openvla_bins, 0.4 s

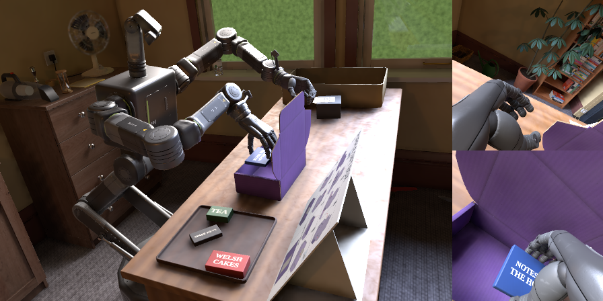R 125 7 1223, 11 90 43, 86 13 -49, 70, tips 15 2 124, 21 87 125, 4 87 125, -12 88 122, -28 83 109. L 289 -200 1374, 3 77 -64, -100 8 5, 32, tips 15 -23 124, 21 -70 126, 4 -70 125, -12 -70 121, -27 -72 109. Base. Camera 1446, -12 -89 -43

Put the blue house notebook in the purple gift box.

130 134 130 128 128 128 147 128 128 128 128 128 128 128 128 128 128 128 128 128 128 128 128 128 128 128 128 128 86 128 128 128 128 128 128 128 128 128 128 128 128 128 128 128 128 128 128
